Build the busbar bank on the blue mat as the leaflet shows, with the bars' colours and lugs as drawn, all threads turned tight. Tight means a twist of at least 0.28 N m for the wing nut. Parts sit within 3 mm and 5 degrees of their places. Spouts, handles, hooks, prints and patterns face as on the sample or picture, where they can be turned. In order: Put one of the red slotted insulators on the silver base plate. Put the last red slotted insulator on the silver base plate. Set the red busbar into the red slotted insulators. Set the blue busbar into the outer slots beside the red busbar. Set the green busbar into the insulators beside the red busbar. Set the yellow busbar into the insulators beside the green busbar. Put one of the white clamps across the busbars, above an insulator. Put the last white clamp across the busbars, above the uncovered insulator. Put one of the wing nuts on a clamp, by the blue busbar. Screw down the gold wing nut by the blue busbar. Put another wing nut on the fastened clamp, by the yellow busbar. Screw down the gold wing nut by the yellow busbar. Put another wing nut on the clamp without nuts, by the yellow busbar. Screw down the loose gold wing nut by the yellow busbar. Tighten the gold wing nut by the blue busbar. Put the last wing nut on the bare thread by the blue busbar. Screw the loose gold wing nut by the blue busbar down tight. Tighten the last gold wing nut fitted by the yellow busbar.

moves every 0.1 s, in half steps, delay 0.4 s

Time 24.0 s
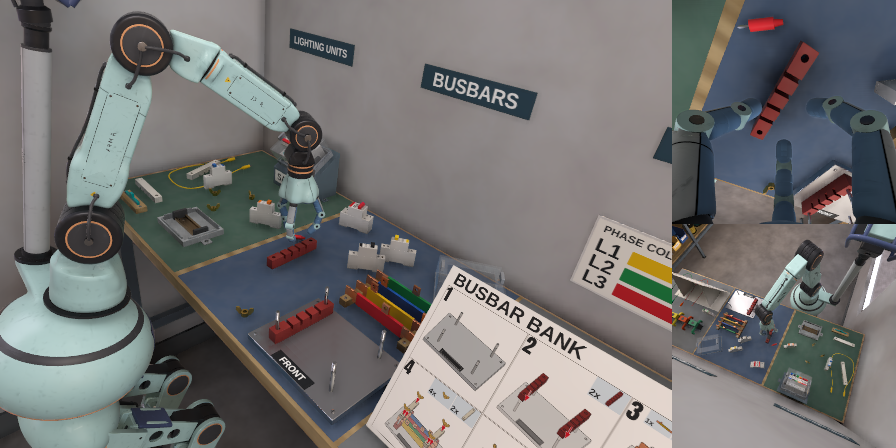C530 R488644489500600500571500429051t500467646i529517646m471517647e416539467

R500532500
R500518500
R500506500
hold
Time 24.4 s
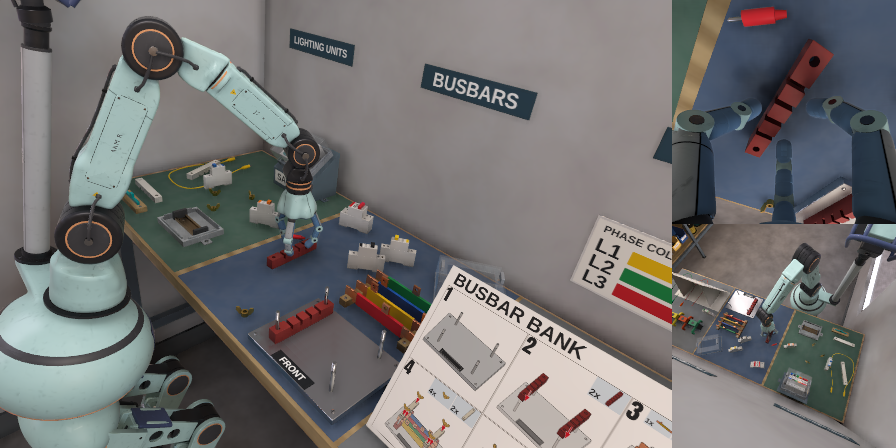C530 R487653489499600501571501430051t500467646i529517646m471517647e420540468

hold
Rt500505502i494497500m506497500
hold
Rt500506502m505497500
Rt500506502
Rt500506501
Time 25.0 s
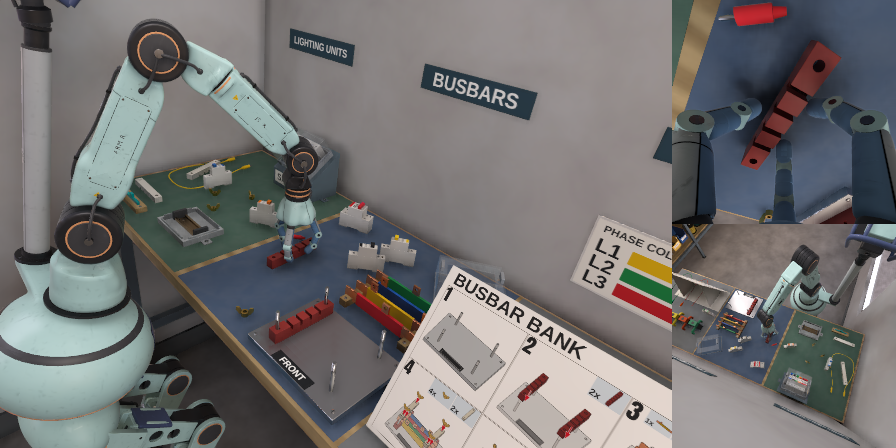C530 R487657489500600501571500430051t500467646i529517646m471517647e422541469

Rt500508500
Rt500510498
Rt500511498
Rt500511497i500499500
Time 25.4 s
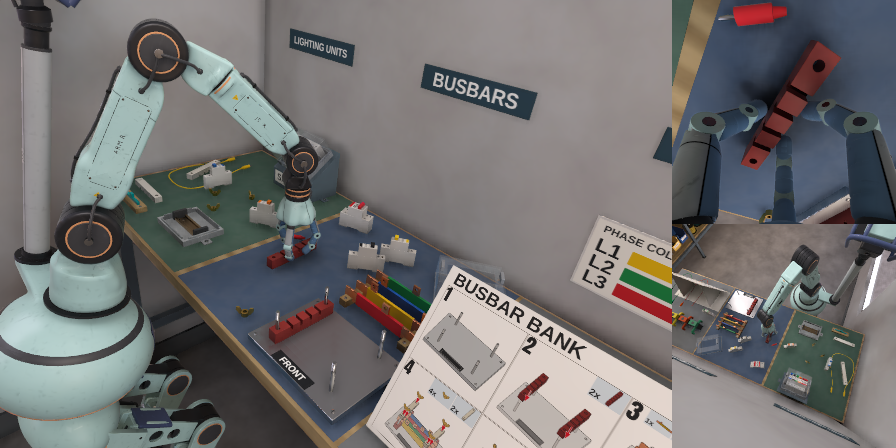C530 R487657489500600501571500430038t500473649i523514646m476514647e422541469

Rt500512497i500496500m501497499
Rt500513496i500494500m501495499
Rt500514495i500491500m501492498
R500496500t500516493i499490499m502490498
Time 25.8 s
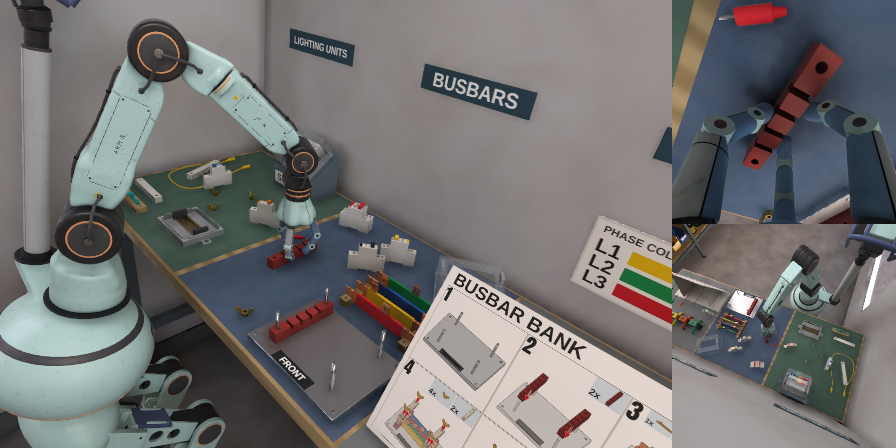C530 R487657489500600501571500430034t500480649i523515647m477515647e422541469

R500476500t500518491i498489498m503489497
R500452500
R500438500
R500432497i500497498
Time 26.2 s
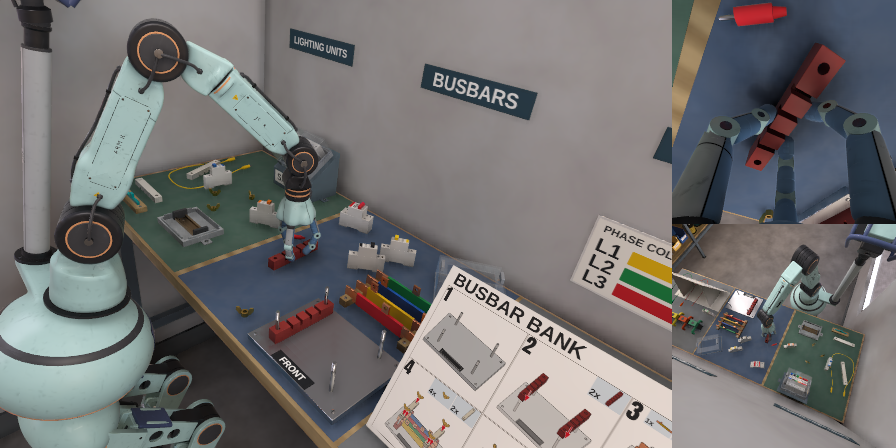C530 R487657489500600501571500430033t500483650i523516647m477516647e422541469

R503430493i500495498
R508432481i500492498
R516440454499502494500i498490498
R526452429500502487500i497489498
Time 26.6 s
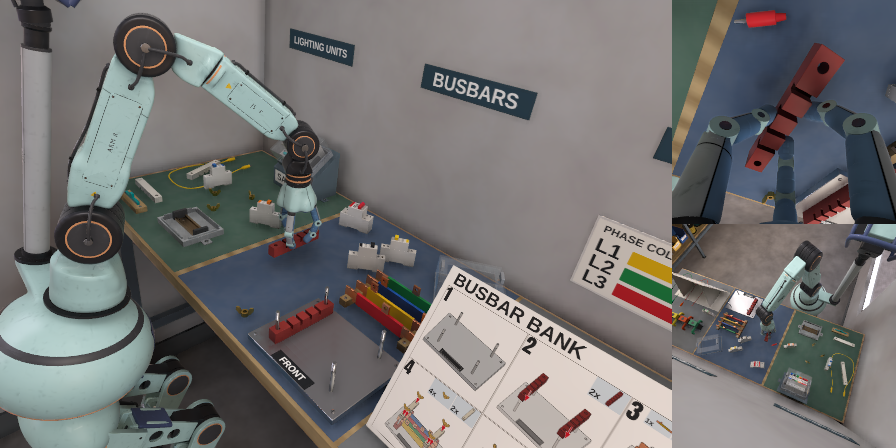C530 R487646488500600501571500430032t500483649i523516648m477516647e417539467

R530468411499502479500i496488498
R532484403498502470500
R533490398499502466500
R533494401498502468500
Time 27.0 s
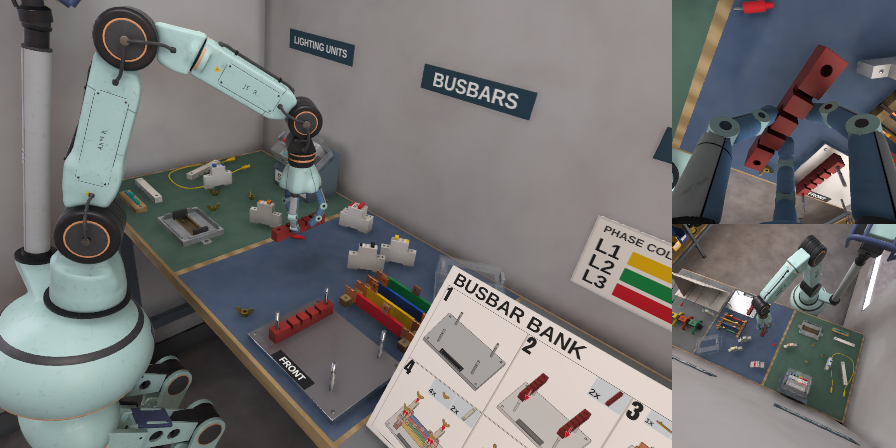C530 R490632481504600501571498429033t500484649i523517646m477516647e411537464

R536496398496504473500
R536498398495504481500
R537500399493502489500
R538502398493502497500
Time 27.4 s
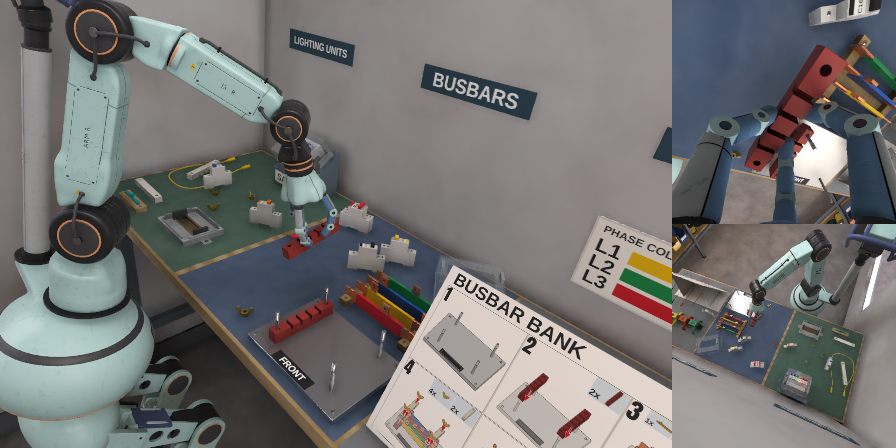C530 R497629460525597501568483428032t500484649i522517647m477516647e403535462

R538506398493504505500
R539510400496504512500
R540512399500504523500
R538512398503502528500
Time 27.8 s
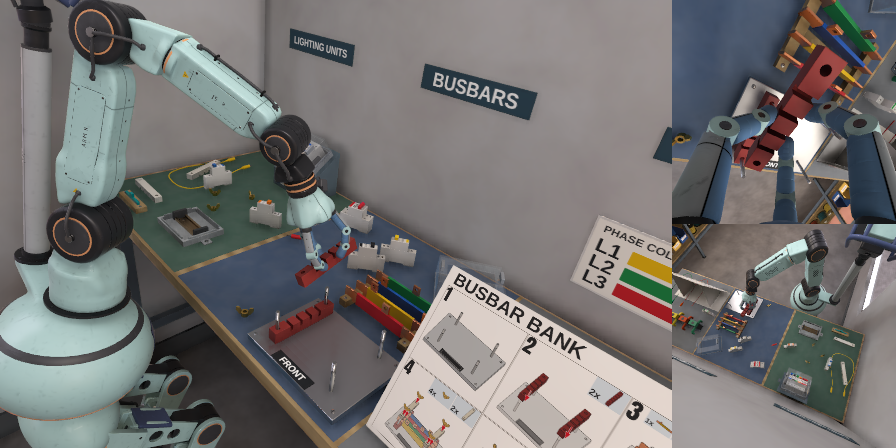C530 R506628438536593497564473428032t500484649i522517647m477516647e406535461

R539514400505502529500
R538514405505502532500
R530512424504502527500
R521508445502502517500
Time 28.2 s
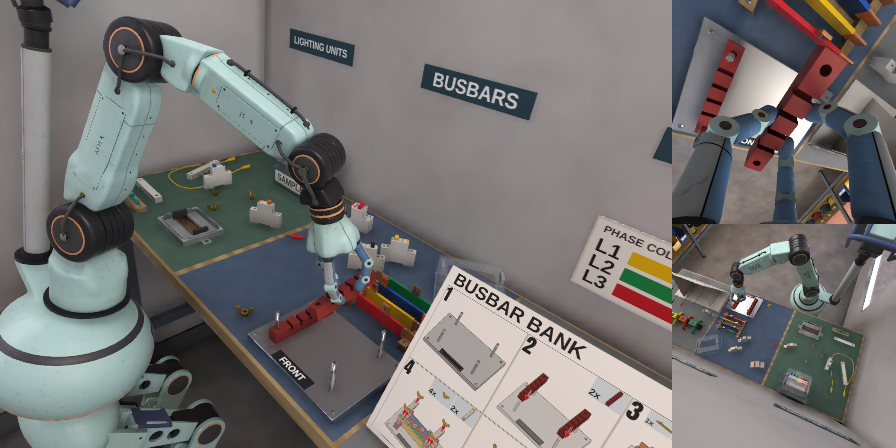C530 R514630416524597496565481426032t500484649i522517647m477516647e423540453

R511502473499502507500
R503500493
R500500500500500500500
hold
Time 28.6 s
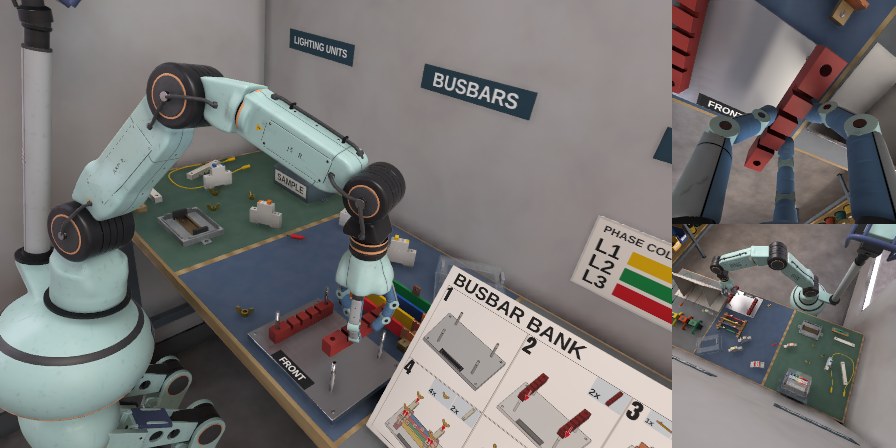C530 R521633397502600500566499425032t500484649i522517647m477516647e443552438

hold
hold
R500502503
R500506503501498498500
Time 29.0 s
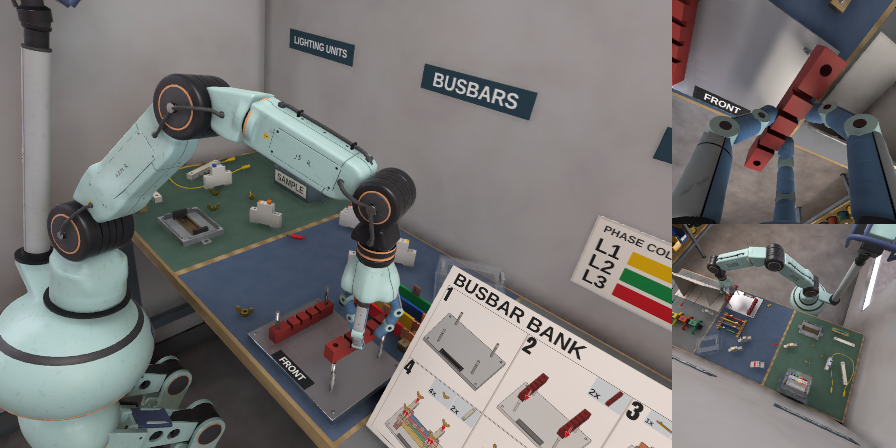C530 R522633395500600500566500425032t500484649i522517647m477516647e447556434

R500508503
R502508501500498497500
R502508501500498497500
R502508501
R502508501
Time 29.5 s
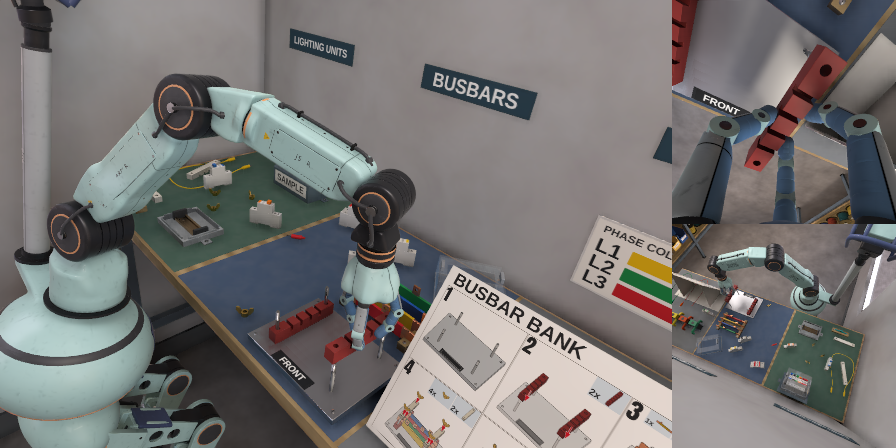C530 R522634395501600500566500425032t500484649i522517647m477516647e447556435

R500510500
R500510500500498500500
R500508500
hold
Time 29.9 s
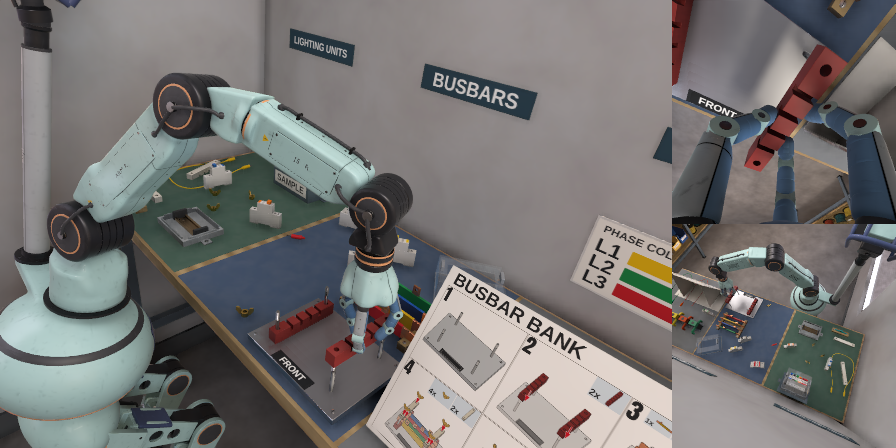C530 R522636396502600501567499426032t500484649i522517647m477516647e447556435

hold
hold
R500518500
R500538500
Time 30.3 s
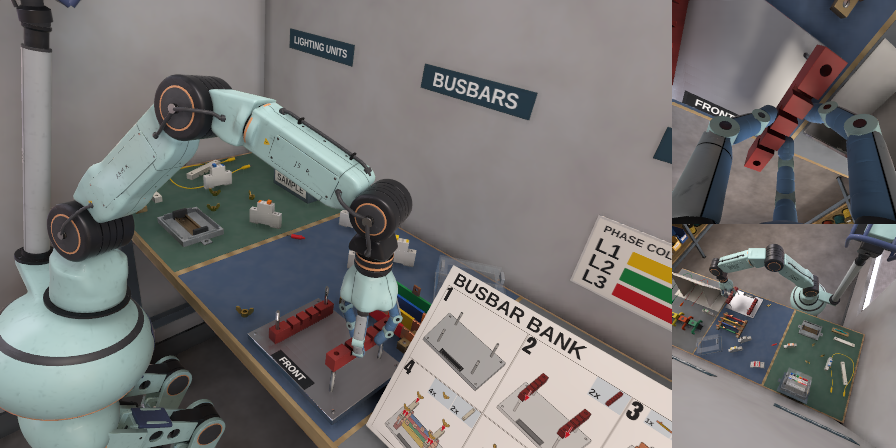C530 R522638396502600501568499427032t500484649i522517647m477516647e447556435

R500546500
R500546500
R500542500
R500534500
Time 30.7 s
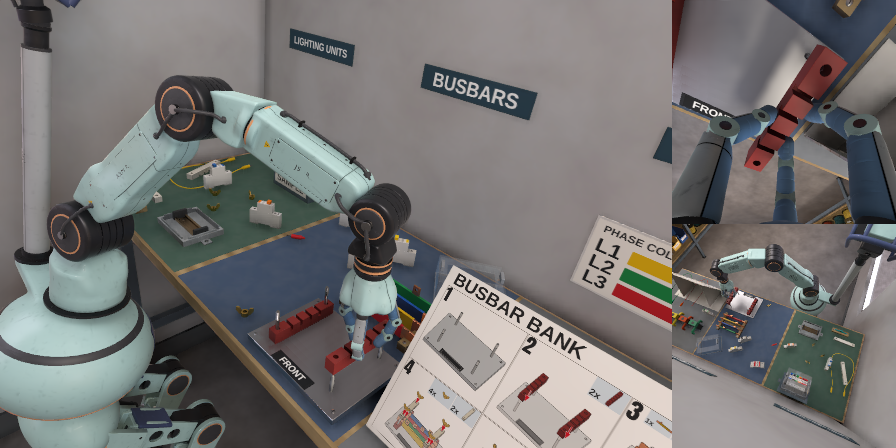C530 R522641396502600501568499427032t500484649i522517647m477516647e448556435

R500524500
R500518500
hold
R500502500
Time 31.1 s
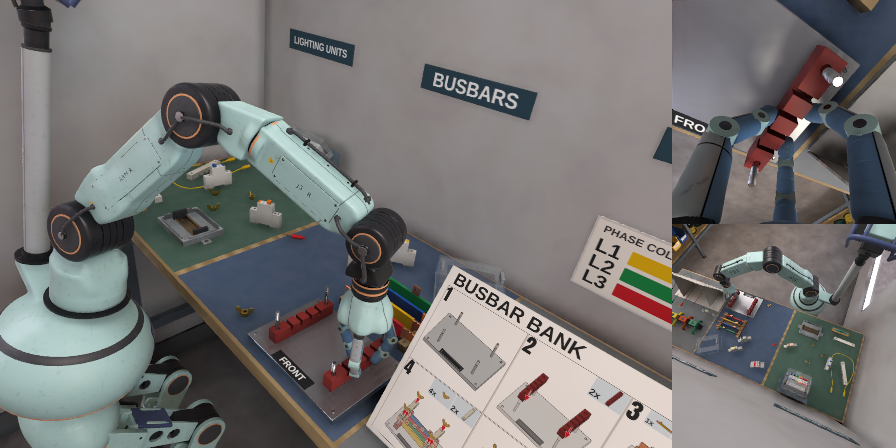C530 R522651396502600501568499427032t500484649i522517647m477516647e450559434

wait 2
R501502498t500509496i498495499m502495499
Rt500501500i499500500m501500500
R502502497t500498500i502501500m498501500
R504498495t500496500i504502500m496502500
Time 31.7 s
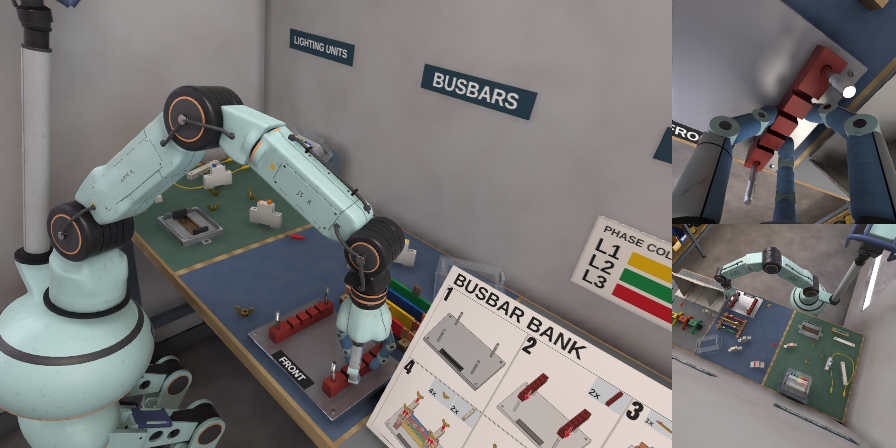C530 R522654396502600501568499427032t500484649i522517647m477516647e451560433

R502482497t500486498i510504500m490504500
R501466498t500483497i509502500m492503500
R500458500t500488497i504499500m497500500
R500462500t500497499i497496500m503497500
R500478500t500502500i496496500m505496500
Rt500503500
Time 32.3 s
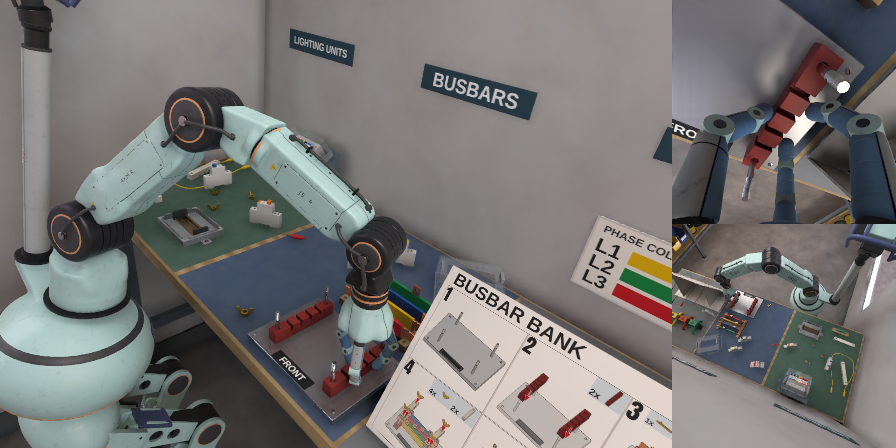C530 R523652395502600501568499427042t500477649i526519647m473518647e451560433

Rm502498500
hold
R502498501t500506500i494496500m505497500
R502480507500492500500t500512500i489493500m510494500
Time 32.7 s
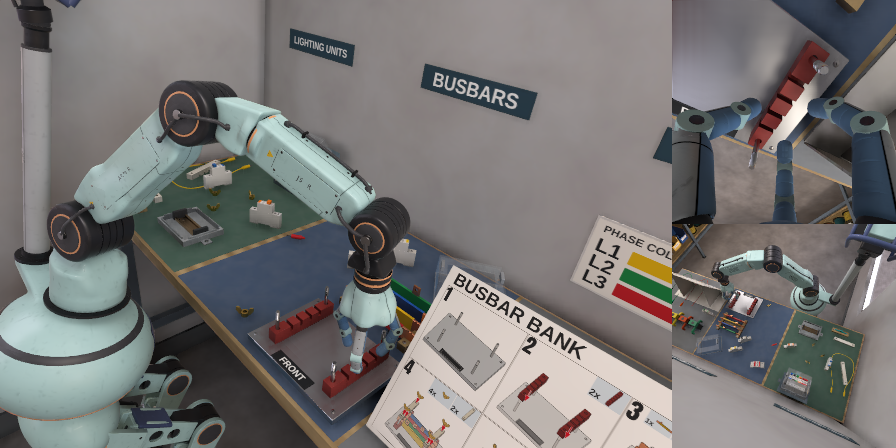C530 R523645395502600501568499427050t500467647i528517647m471517647e449558434

R506458515500478500500t500512500i489493500m511494500
R513446538500452500500t500502499i496498498m504498499
R521448560499426502500t500508497i489494495m510494495
R527464575497416500500t500503499i495497498m504497498
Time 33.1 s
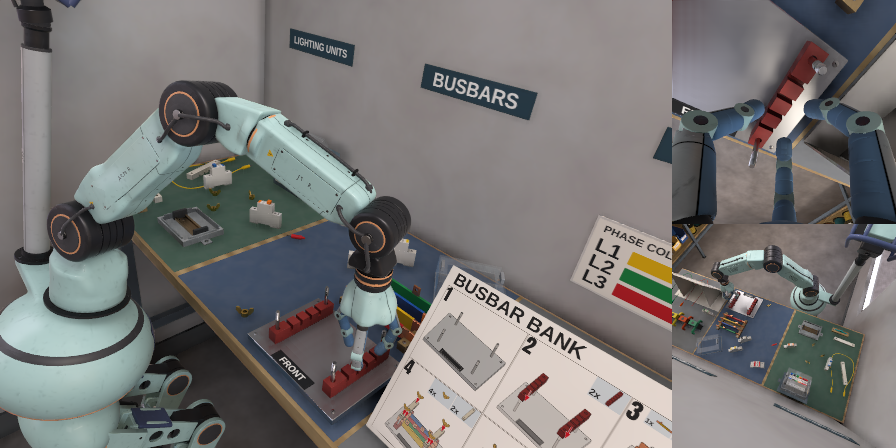C530 R523644395502600501569499427041t500471647i525515647m475515647e449558434

R531484586499414502500t500510497i489493495m511494495
R533500590499412502500t500512495i486492492m514492493
R531512589500412500500t500499502i504502503m497502503
R529528582500412500500t500499501i501501502m499501502
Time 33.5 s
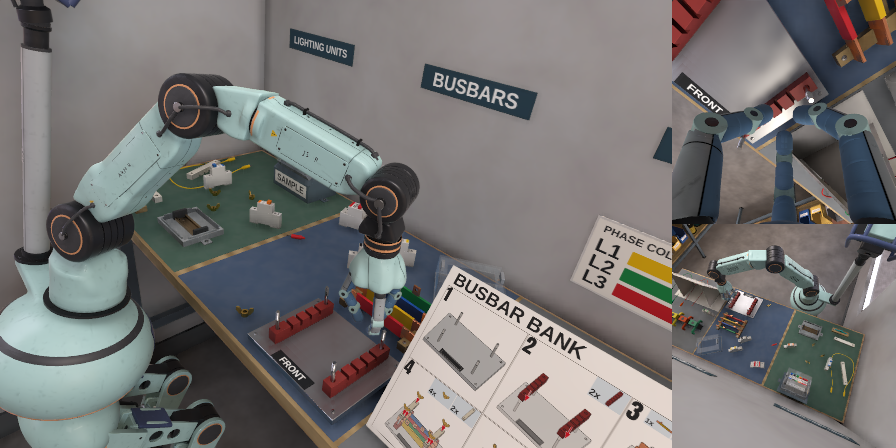C530 R527633405502600500593499462019t500481645i514508645m486509645e448556438

R527540572499418502500t500493504i509506505m492505505
R519540553499436502500
R511532534502456501500
R506518515503478500500
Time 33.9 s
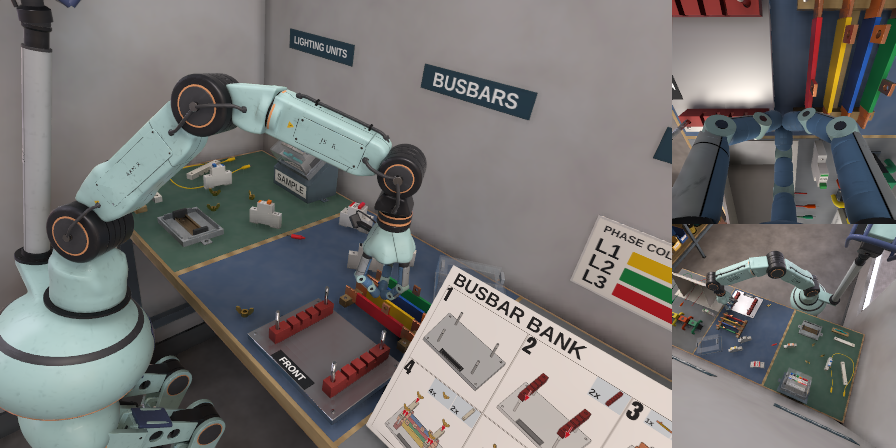C530 R533634424501600500596499528005t500488644i508504643m491505643e450557445

hold
hold
hold
hold
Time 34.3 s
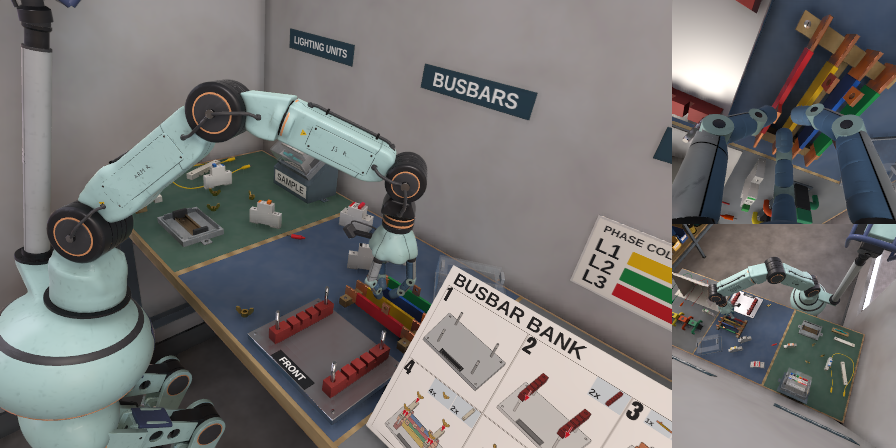C530 R537642435500600500575500566018t500483647i515508646m486508647e454561449

R497520500
R494542501
R497546500
R498540499
R497532498
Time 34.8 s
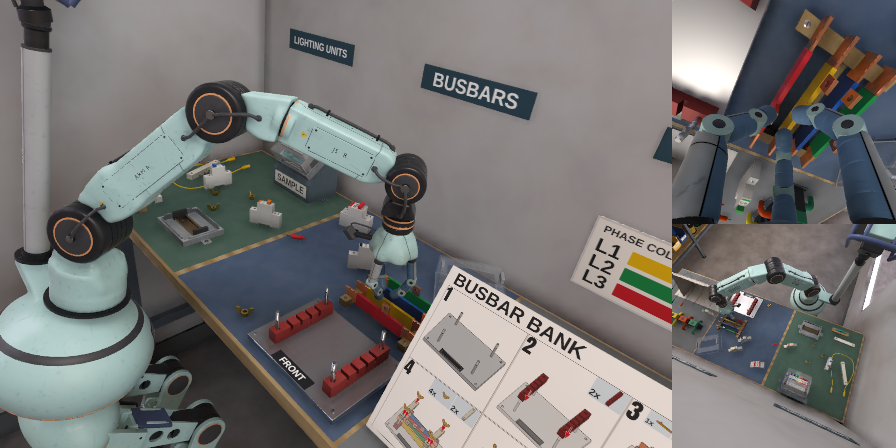C530 R537642435500600500575500566018t500483647i515509646m485509647e454561449

R495524496
R497514498
hold
hold
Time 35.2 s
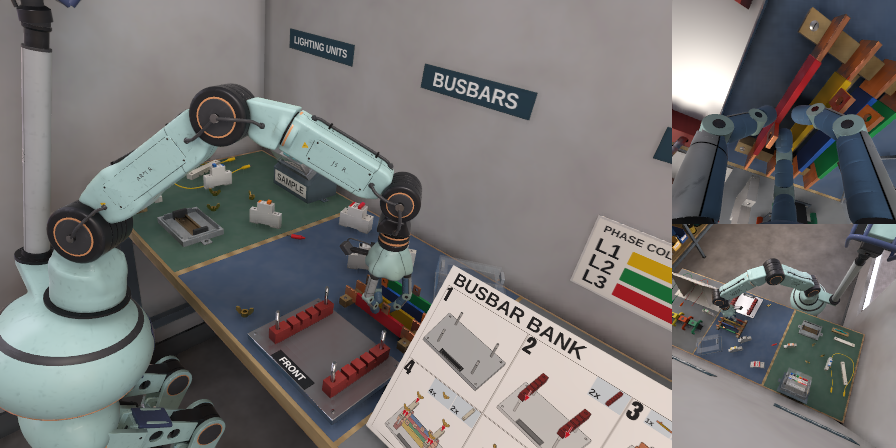C530 R536652435500600500575500566018t500483647i515509646m485509647e456562450

Rt500504500
Rt500517493
Rt500517492
Rt500518491
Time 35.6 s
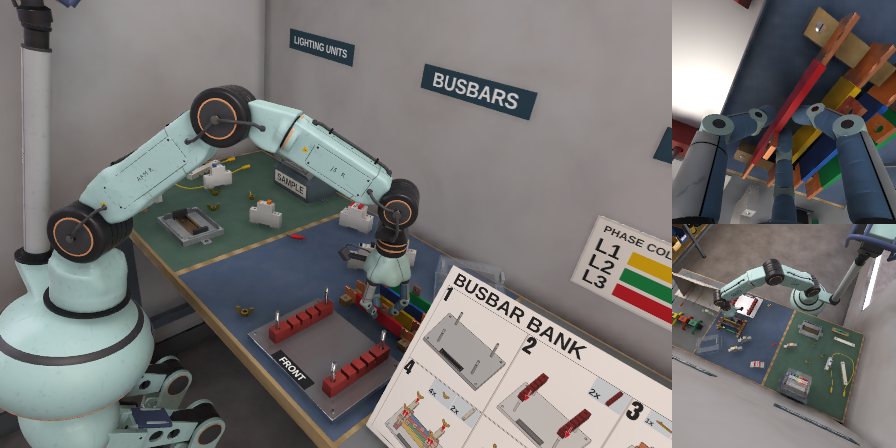C530 R536654434500600500575500566019t500483647i515509646m485509647e456563449

Rt500517490i499497500m500497499
Rt500516490i499493499m500493498
Rt500516490i499488499m500489497
Rt500516490i497486498m502487497
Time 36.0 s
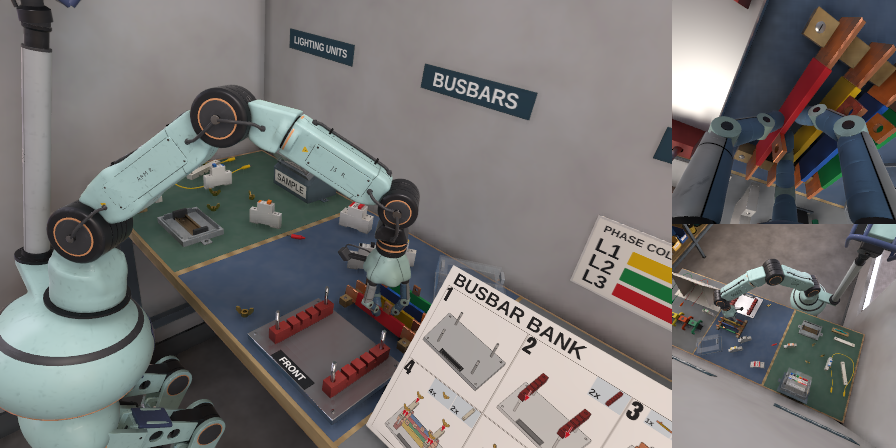C530 R536654434500600500575500566014t500493644i515511647m485511647e456563449

Ri496485497m503486496
Ri495485494m505485495
hold
hold
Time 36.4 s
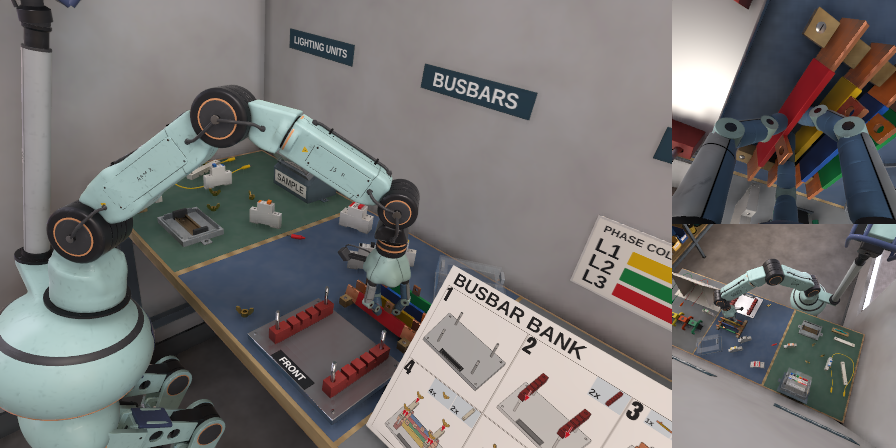C530 R536654434500600500575500566013t500496643i515512648m485513647e456563449

R500474500
R498448499
R495434496
R492428494501500498500
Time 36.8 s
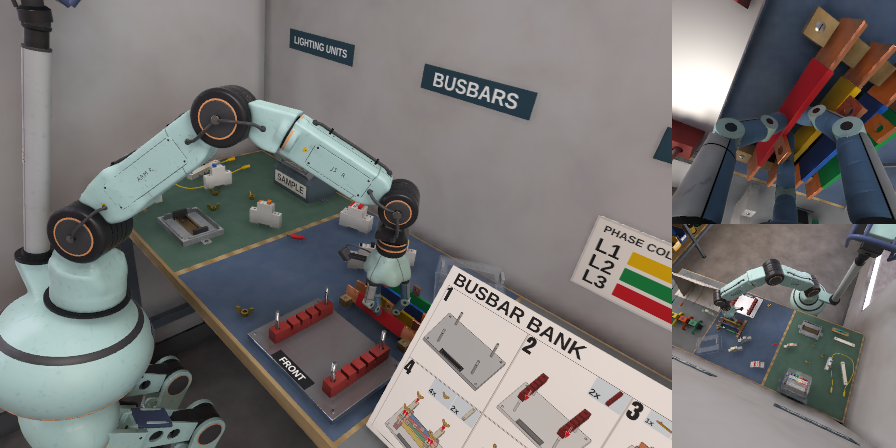C530 R536654434500600501575500566012t500495643i515512647m485512647e456563449

R481424482504500495500
R464428468507500491500
R443446449510500488500
R427468434510500488500
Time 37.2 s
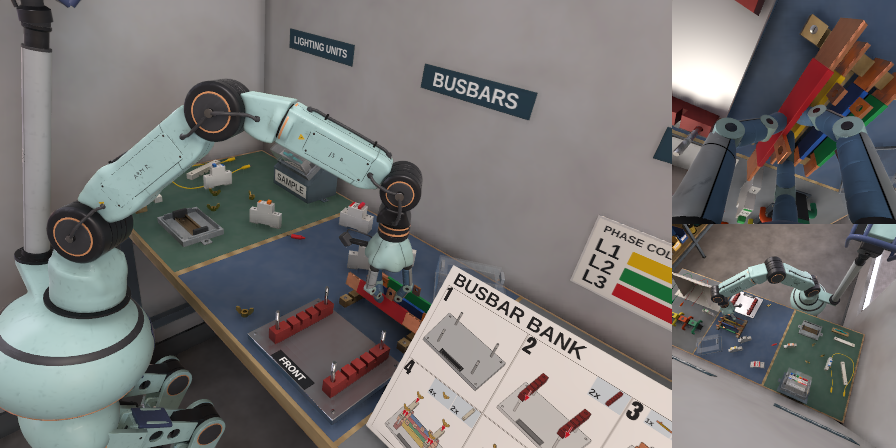C530 R535643434500600501575499566012t500495644i515512647m485512647e454560449

R419488428513500487500
R423506430513500487500
R443536449510500490500
R467560471506500492500
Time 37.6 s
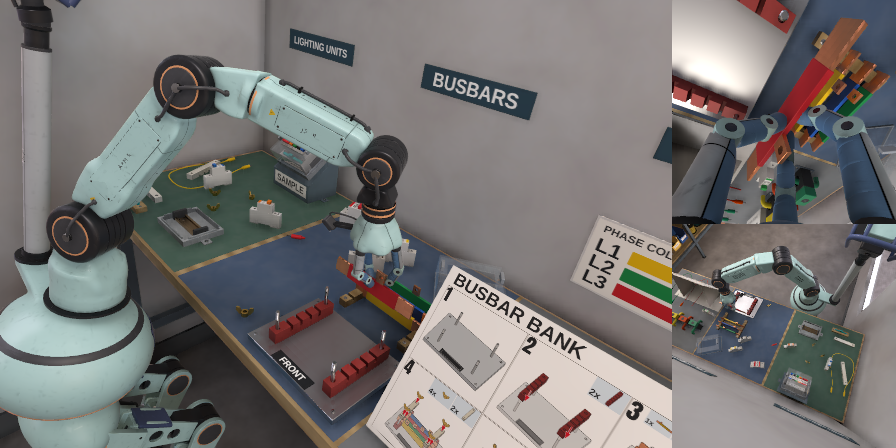C530 R526630426508599507574490566012t500495644i515512647m485512647e443551448

R486564486
R494550495
R500526500
R500506500
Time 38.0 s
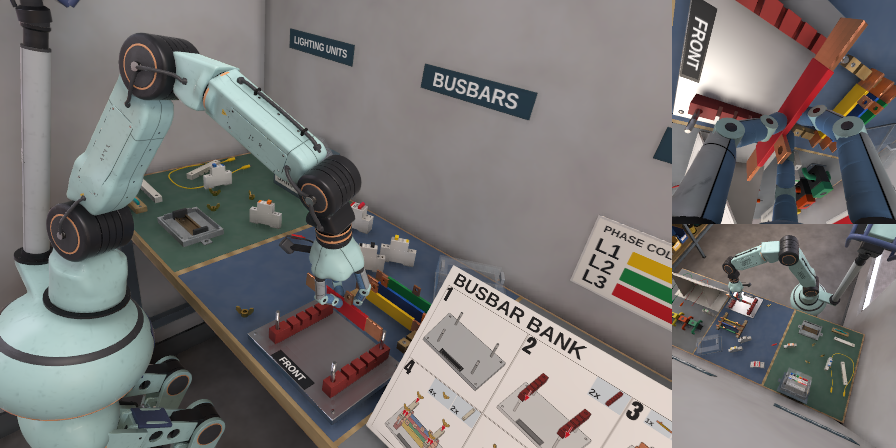C530 R512635413517597515573477564012t500495644i515512647m485512647e432544445

hold
hold
hold
R500500500
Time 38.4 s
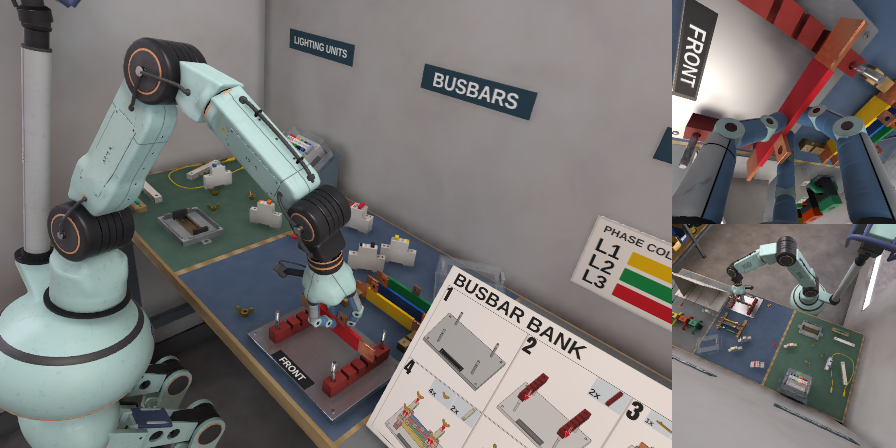C530 R511644412518597515573476564012t500495644i515512647m485512647e434545443

R499504502502500501500
R499508502
R500510500503500500500
R500510500
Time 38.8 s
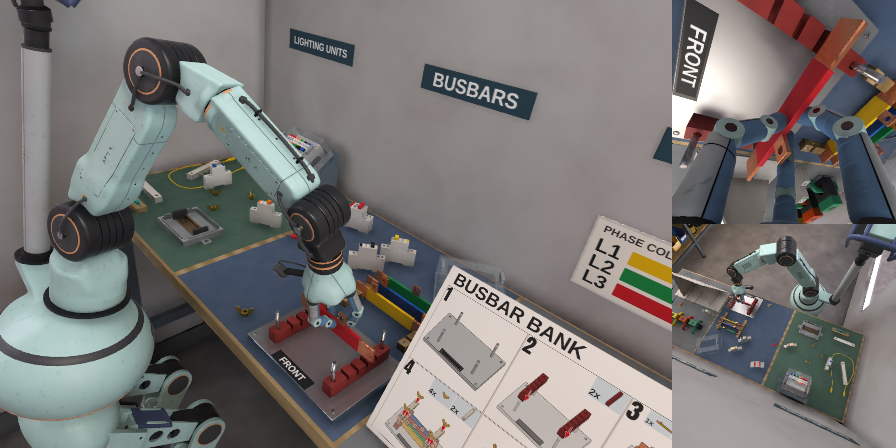C530 R511644412518597515573476564012t500495644i515512647m485512647e434545443

R498508499
R497508500
R500508500
R500510500
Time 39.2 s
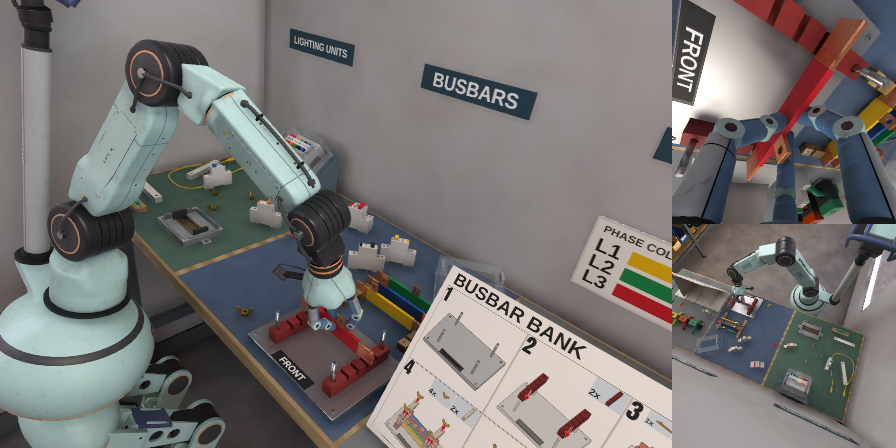C530 R510646412518597517573475564012t500495644i515512647m485512647e434546442

R500510500
R500508500
hold
hold
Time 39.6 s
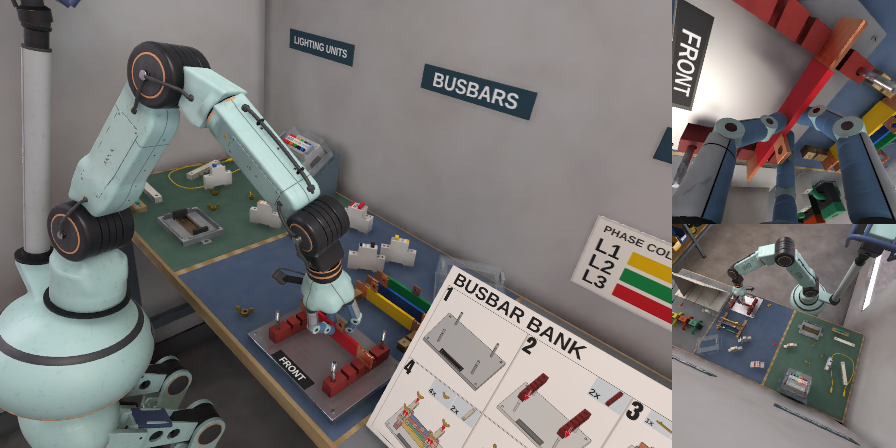C530 R510648412518597517573475564012t500495644i515512647m485512647e435546442

Rt500514491i500497499m500497499
Rt500506497i500499500m500499500
R502500501t500499500i501500500m499500500
Rt500496501i502500500m498499500
Rt500497500
